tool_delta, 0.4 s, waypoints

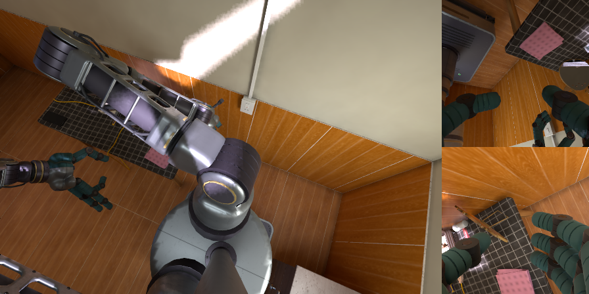R -89 1073 592, -4 88 47, 63 38 -68, 66, tips 0 -56 232, 37 38 234, 0 39 234, -37 39 234. L -531 1014 278, 52 82 23, -19 -15 97, 66, tips 0 59 232, 37 -162 209, 0 -35 213, -37 -162 209. Camera 1362, 0 93 37, 100 0 0

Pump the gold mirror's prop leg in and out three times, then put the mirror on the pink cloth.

R477482523517501468485t500510499i500496500m500496500r500496500 L491492505490483484476t500482479i500498498m500507498r500498498
